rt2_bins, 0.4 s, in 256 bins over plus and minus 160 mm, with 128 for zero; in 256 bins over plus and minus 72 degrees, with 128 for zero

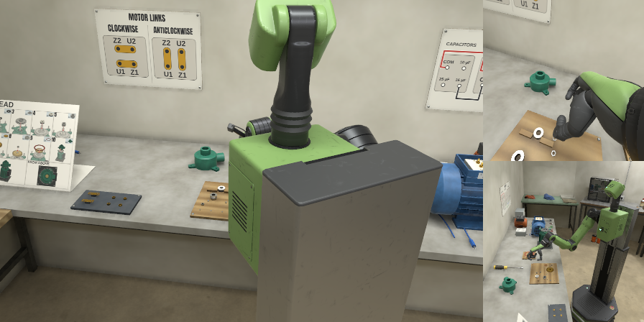R 667 -200 117, 29 28 -91, 83 -56 9, 23, tips 16 20 106, 17 74 107, 6 44 74, -10 40 66. Base. Camera -483 355 767, 79 -40 -46, -44 -90 2

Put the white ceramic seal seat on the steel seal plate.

0 129 158 88 130 135 136 194 128 128 128 128 128 128 128 128 128 128 128 128 128 128 128
